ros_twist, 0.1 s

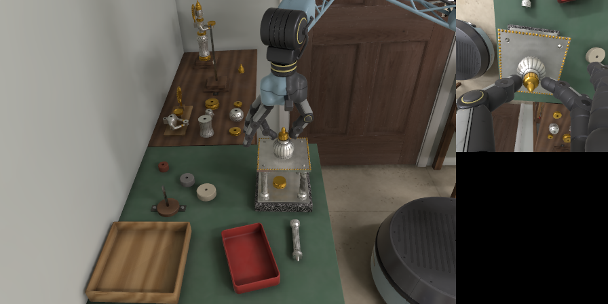R 660 376 219, 0 0 -100, 96 27 0, 29, tips 0 -28 175, 30 95 177, 0 25 177, -30 94 176. Camera 511 1175 808, 28 -73 -62, -95 -30 -8

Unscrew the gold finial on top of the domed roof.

twist: {linear: {x: 0.001, y: -0.004, z: 0.001}, angular: {x: 0.00, y: -0.01, z: -1.58}}
gripper: {position: 0.033}
thumb: {thumb_x: 0.000, thumb_y: 0.000, thumb_z: 0.000}
index: {index_x: 0.000, index_y: 0.086, index_z: -0.045}
middle: {middle_x: 0.000, middle_y: 0.013, middle_z: 0.000}
ring: {ring_x: 0.000, ring_y: 0.080, ring_z: -0.045}
